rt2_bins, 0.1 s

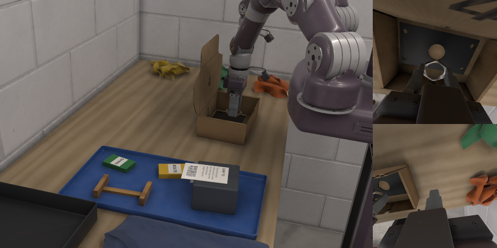R 349 -422 948, 0 0 -100, -2 -100 0, 0. L 328 -203 867, 0 1 -100, -1 -100 -1, 49. Base. Camera 115 1182 1476, 24 -87 -44, -95 -29 6

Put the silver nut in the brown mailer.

0 128 128 128 128 128 128 255 128 129 121 128 128 128 147 128 128 128
